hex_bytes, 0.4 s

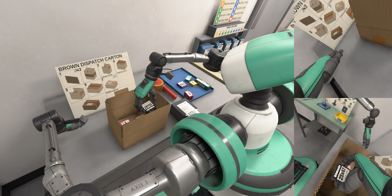R 40 504 509, 26 97 0, -81 22 -54, 50, tips 15 14 124, 23 79 125, 6 79 125, -10 42 56, -22 42 51. L -291 609 371, 4 97 -23, 20 -23 -95, 30, tips 55 -104 74, 27 -144 97, 5 -153 102, -17 -145 97, -39 -123 85. Base. Camera 692, 5 66 75, 100 -7 0

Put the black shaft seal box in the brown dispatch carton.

793937D888017F67F8A0C800800800800800800800800800800800800800800800800800800800800800B05800800800800800800800800800800800800800800800800800800
